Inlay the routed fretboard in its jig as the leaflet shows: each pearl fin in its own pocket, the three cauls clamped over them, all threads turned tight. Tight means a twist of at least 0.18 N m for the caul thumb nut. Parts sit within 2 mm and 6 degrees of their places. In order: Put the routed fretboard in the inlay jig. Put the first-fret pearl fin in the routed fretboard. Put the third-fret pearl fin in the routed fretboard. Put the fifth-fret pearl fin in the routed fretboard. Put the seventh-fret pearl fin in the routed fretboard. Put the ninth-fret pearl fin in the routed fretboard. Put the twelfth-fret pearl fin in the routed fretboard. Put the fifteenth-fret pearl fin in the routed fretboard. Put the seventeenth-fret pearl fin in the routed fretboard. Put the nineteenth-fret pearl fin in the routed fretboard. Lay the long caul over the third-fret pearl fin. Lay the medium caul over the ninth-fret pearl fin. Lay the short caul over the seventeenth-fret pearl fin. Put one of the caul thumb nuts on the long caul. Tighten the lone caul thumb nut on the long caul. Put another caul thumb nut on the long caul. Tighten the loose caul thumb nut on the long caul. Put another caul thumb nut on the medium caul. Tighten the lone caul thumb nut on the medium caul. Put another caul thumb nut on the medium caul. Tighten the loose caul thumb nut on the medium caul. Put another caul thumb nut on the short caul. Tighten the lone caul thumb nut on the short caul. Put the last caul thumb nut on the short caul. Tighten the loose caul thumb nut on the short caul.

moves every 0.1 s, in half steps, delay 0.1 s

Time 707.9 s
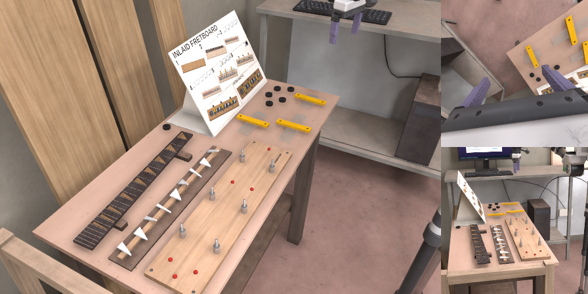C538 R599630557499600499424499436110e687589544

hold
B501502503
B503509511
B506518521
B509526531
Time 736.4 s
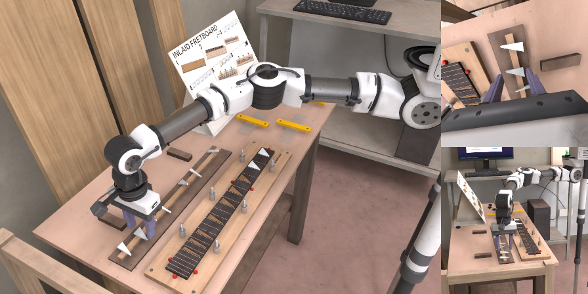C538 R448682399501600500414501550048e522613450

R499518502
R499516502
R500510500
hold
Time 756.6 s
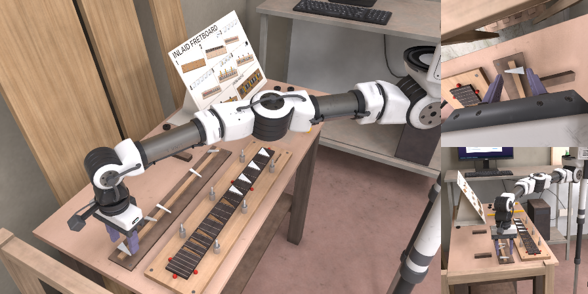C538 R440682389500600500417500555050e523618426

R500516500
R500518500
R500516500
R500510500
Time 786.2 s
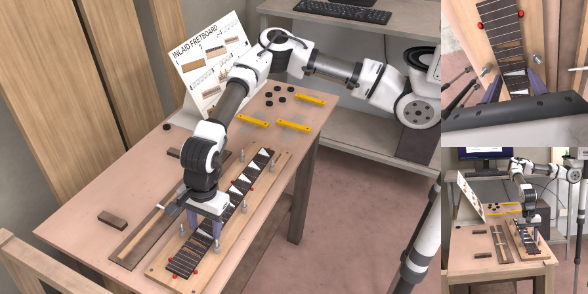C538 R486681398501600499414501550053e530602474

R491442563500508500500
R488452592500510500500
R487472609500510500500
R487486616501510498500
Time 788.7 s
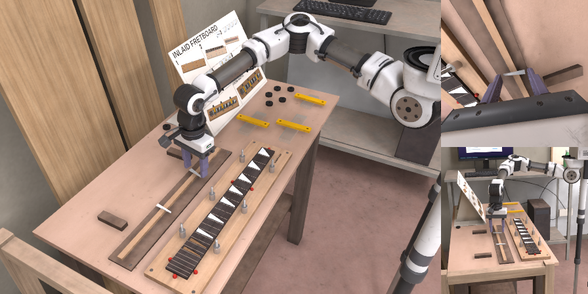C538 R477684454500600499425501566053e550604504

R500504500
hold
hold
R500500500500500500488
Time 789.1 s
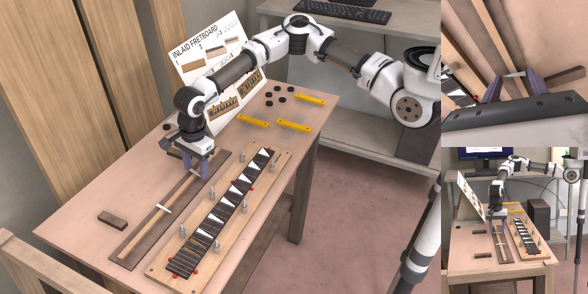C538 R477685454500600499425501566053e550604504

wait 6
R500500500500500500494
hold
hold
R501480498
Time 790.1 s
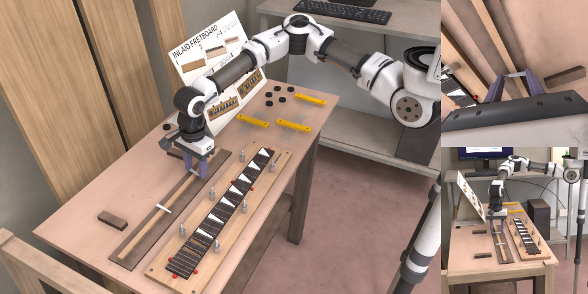C538 R477685454500600499425501566045e550604504

R500458489500498500500
R503438456500494500500
R503432419500492500500
R504448389501490498500
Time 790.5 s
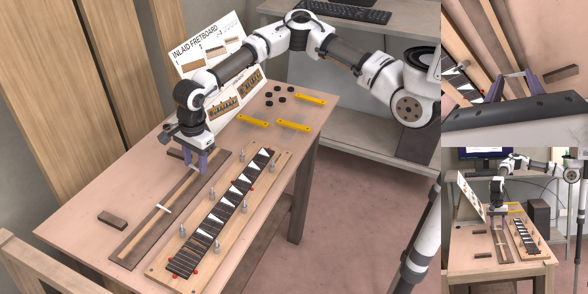C538 R478677450500600499424501565045e550600502

R507470373501490498500
R507488367500492500500
R505496366499492502500
R505500366499490502500
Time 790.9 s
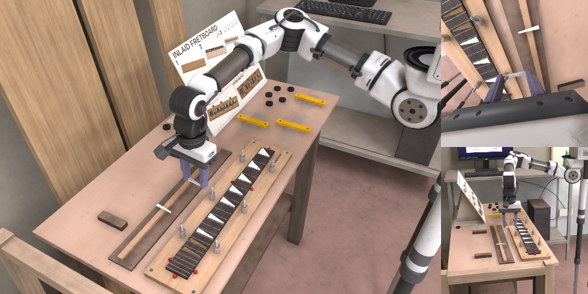C538 R480669424501600500419501559045e540596489

R506504370500490500500
R506528392500490500500
R503552419499492502500
R500556457497494501500
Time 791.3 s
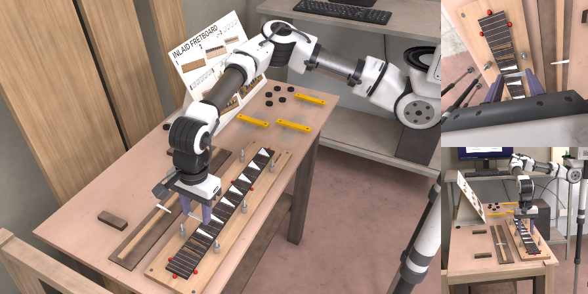C538 R481671397501600500415501553045e530598471

R501546487498496499500
R500526500
R500512500500498500500
hold
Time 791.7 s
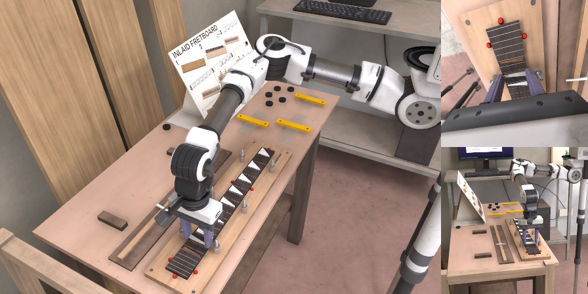C538 R482681391501600499414501550045e527604467

hold
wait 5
R500504500
R502506501
R502506501
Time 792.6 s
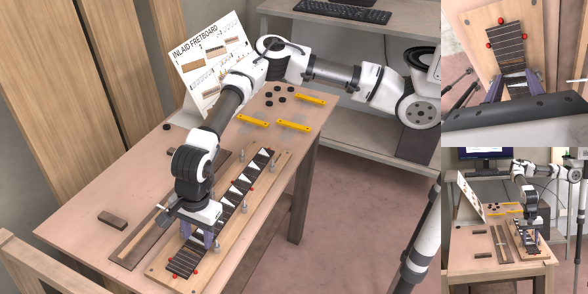C538 R482682391501600500413501550045e527604467

R500504500
R498504499
R500504500
hold
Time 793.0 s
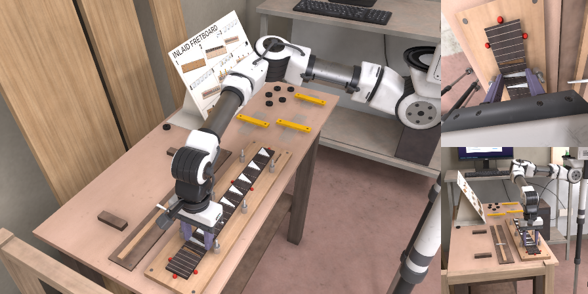C538 R482683391501600500413501550045e527605467

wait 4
R500500500500500500510
R500500500500500500508
hold
hold
hold
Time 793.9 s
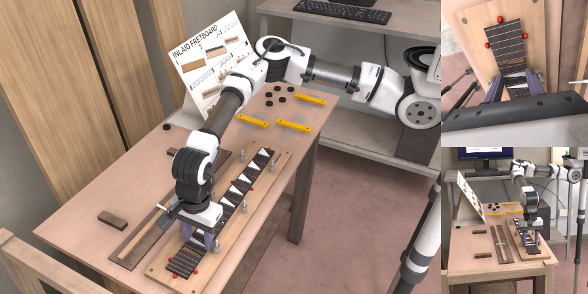C538 R482683391501600500413501550050e527605467

hold
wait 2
R500484500
R497466501
R492440510500502500500
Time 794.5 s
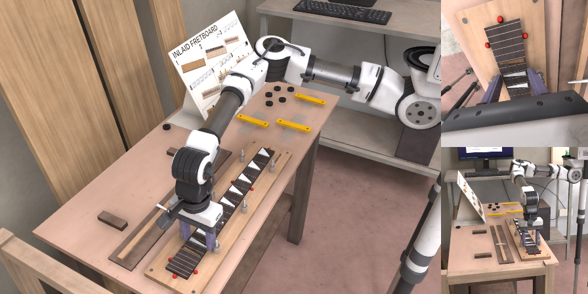C538 R482682391501600499413501550053e527604467

R481428525
R461448553500504500500
R439482579
R429504594500504500500
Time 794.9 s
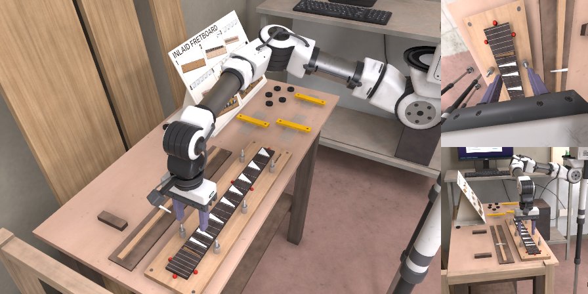C538 R477669397501600499414501551053e530599470

R430514592
R439532579500502500500
R451552560502504501500
R472554536
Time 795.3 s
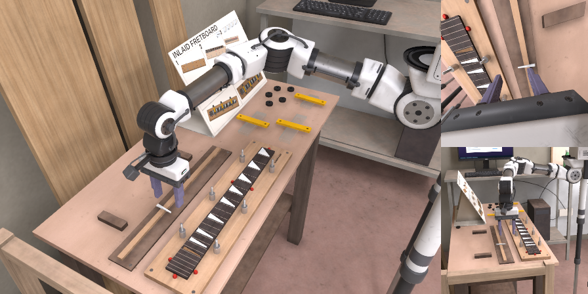C538 R462673416501600499415501553053e530603475

R490538513
R499520502
R500510500
hold
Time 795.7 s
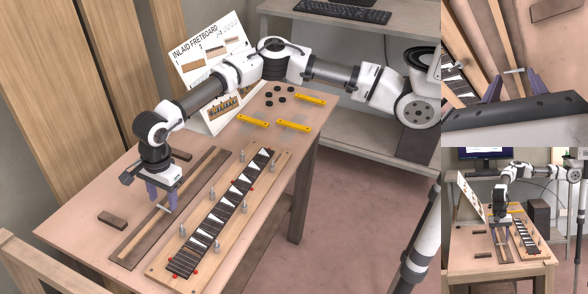C538 R459681421501600500416501554053e530608475

hold
hold
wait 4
R501506498
R501514498
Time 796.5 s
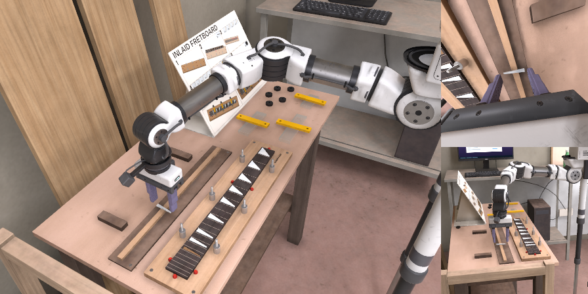C538 R459682421500600500416500554053e530608475

R500518500498500499500
R500514500
R500508500
hold
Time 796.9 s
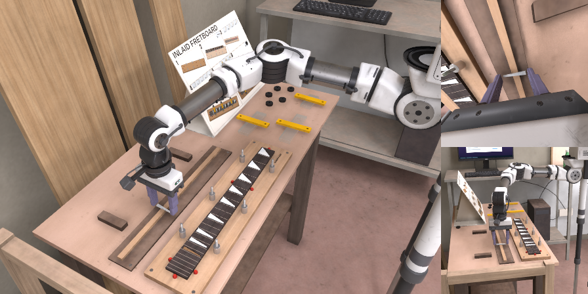C538 R459685420501600499416501554053e529610475

hold
hold
R500500500500500500488
hold
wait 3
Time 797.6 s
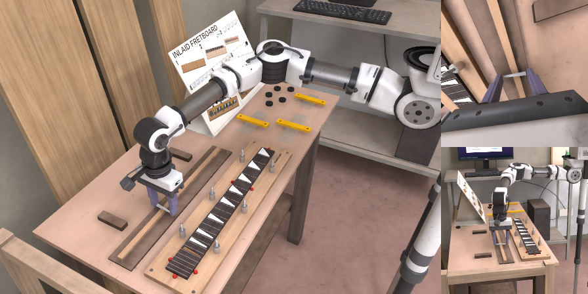C538 R459685420501600499416501554046e529610475

hold
hold
R500500500500500500494
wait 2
R500484500
R502464496
R512440477500498500500
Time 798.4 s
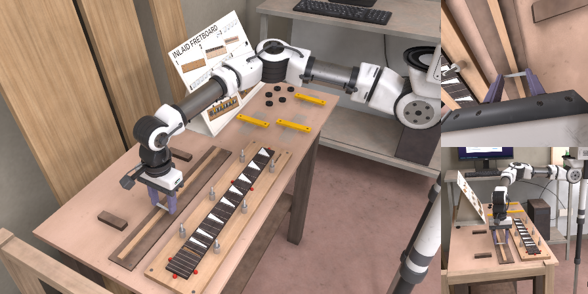C538 R459683420501600499416501554046e529610475

R526428452
R542442424500496500500
R552466405
R558488396501498498500
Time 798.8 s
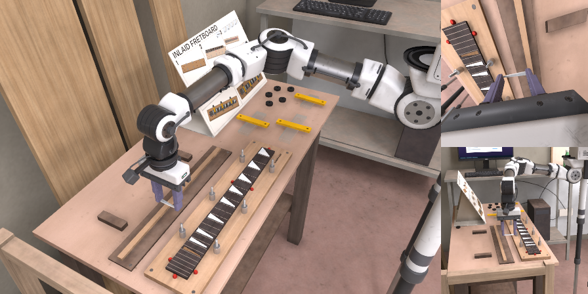C538 R466670408500600499415501552046e530602473

R556504395501496498500
R547532413500496500500
R535556436e486518466
R518556466498498499500e491520481
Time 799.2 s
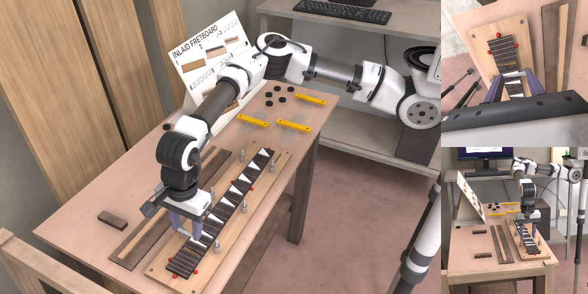C538 R477674388501600500414501551046e527601463

R505542489
R500522500
R500510500
hold
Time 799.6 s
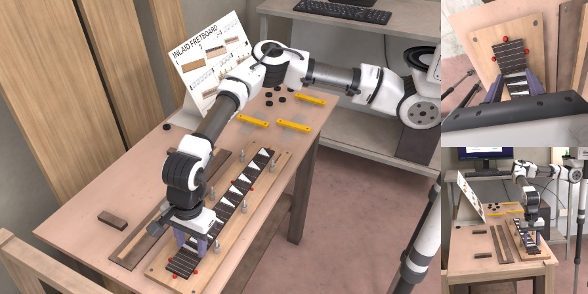C538 R478681385501600499413501550046e525605461

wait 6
R500502500
R500506500
R500506500
R500504500
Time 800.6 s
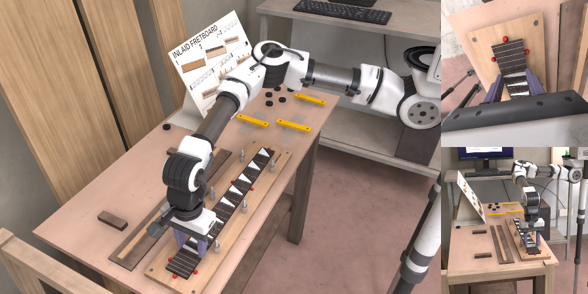C538 R478682385501600499413501550046e525605461

R500504500
R500504500
hold
hold
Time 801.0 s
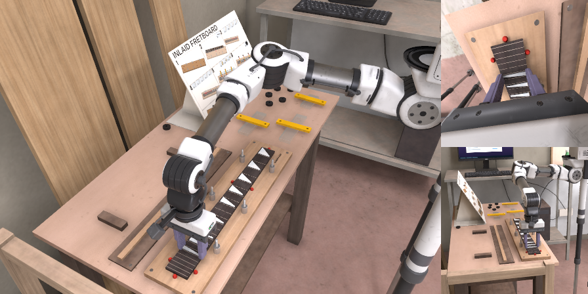C538 R479683385501600499413501550046e525606461

hold
hold
hold
R500500500500500500510
R500500500500500500507
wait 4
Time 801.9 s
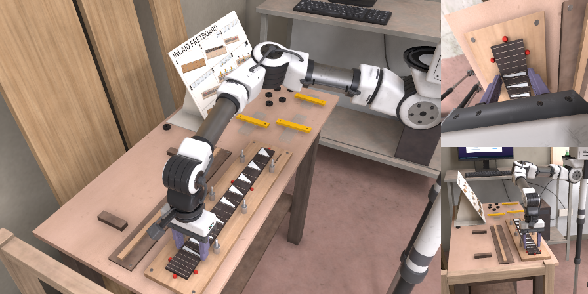C538 R478683385501600499413501550053e525606461

hold
hold
R500482500
R503460503
R512434518
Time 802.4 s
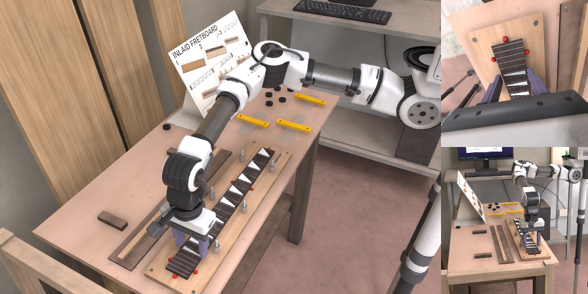C538 R478681385501600499413501550053e525605461

R523422538
R543440570
R559472593
R567492605
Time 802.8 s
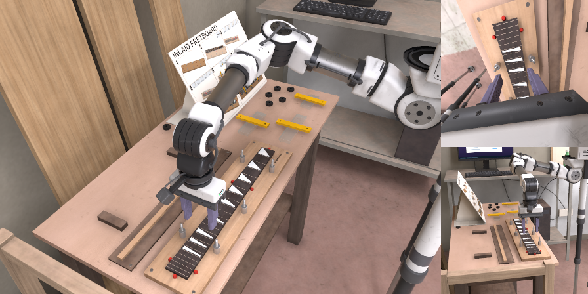C538 R485667396500600499413501550053e530596471

R568500608
R570502609
R570502609
R570502609e590500591
